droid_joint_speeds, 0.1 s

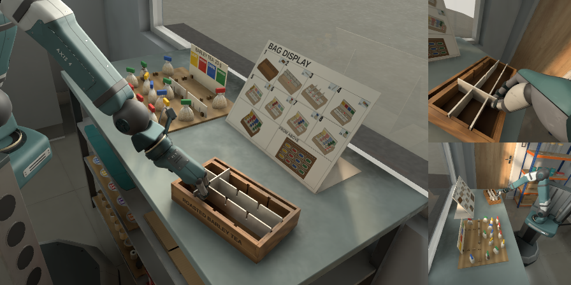R joints 95 19 119 -2 32, 38 -562 64, 30 -22 -93, -51 -86 4, 0, tips 15 40 125, 21 53 126, 4 54 125. Torso joints 473. Base. Camera -576 -711 642, 80 16 -57, 23 -97 5

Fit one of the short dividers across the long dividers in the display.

[0.00, 0.05, 0.00, -0.04, 0.00, 1.00, 0.000, 0.000, 0.000, 0.000, 0.000, 0.000, 0.000, 0.000, 0.000, 0.000, 0.000, 0.000, 0.00]
